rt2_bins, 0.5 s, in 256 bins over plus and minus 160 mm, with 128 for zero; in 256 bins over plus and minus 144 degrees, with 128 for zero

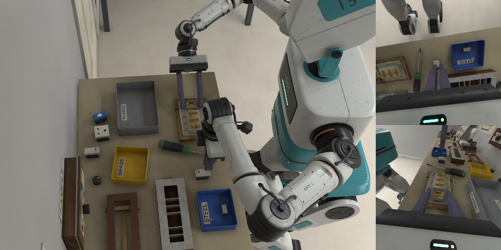R 408 -113 29, -9 85 -51, 99 11 0, 50. L 370 161 87, 0 -1 -100, -10 100 -1, 8. Base. Camera 510 872 1243, -6 -59 -80, -100 2 5

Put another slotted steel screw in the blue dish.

0 128 128 128 128 128 128 156 122 193 103 128 128 128 244 128 128 128
